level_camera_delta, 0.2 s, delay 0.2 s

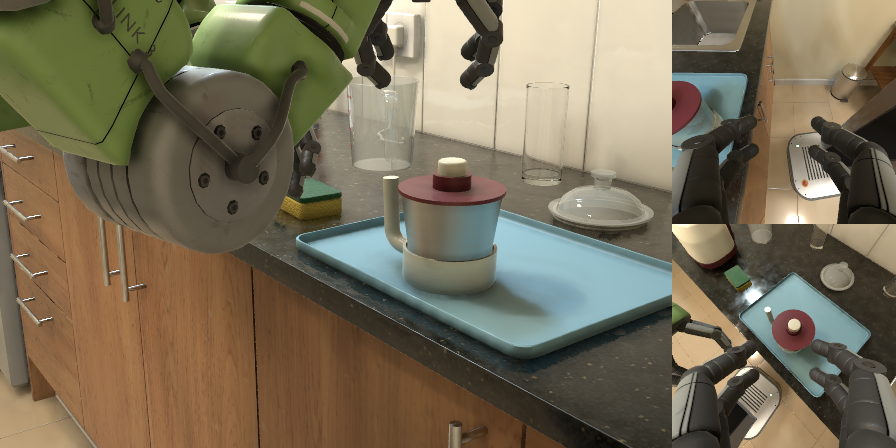R 79 85 745, 9 82 57, 99 -1 -15, 59, tips 18 -38 147, 18 38 146, -18 38 147, -18 -38 146. L -70 202 775, 42 67 -61, -83 1 -56, 59, tips 19 37 147, 18 -38 146, -18 -38 147, -18 38 146. Base. Camera 333, 0 30 95, 100 1 0

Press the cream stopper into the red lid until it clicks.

done
